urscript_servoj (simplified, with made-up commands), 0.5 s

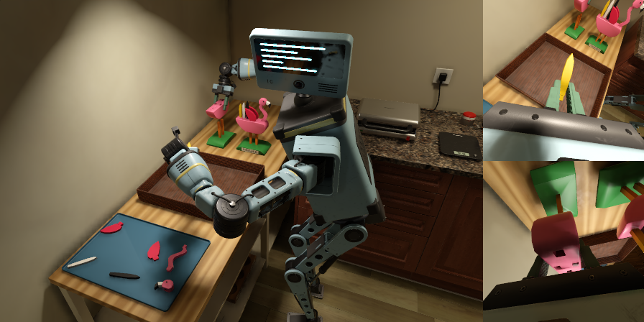R joints 130 59 -113 60 -49 81 98, 578 -463 204, 12 48 -87, -97 23 -1, 50. L joints 112 58 -75 104 121 -61 142, 519 170 293, 14 -76 -64, -98 -18 0, 13. Torso joints 426. Base. Camera 55 1179 1010, 20 -80 -56, -97 -22 -3
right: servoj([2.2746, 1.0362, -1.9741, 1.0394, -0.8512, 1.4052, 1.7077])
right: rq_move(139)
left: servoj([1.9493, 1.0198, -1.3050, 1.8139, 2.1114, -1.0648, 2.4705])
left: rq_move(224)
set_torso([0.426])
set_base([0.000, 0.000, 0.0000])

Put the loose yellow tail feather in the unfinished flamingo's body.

right: servoj([2.2370, 1.0465, -1.9740, 1.0582, -0.8507, 1.3729, 1.6988])
right: rq_move(162)
left: rq_move(255)
set_base([0.000, 0.000, -0.0001])
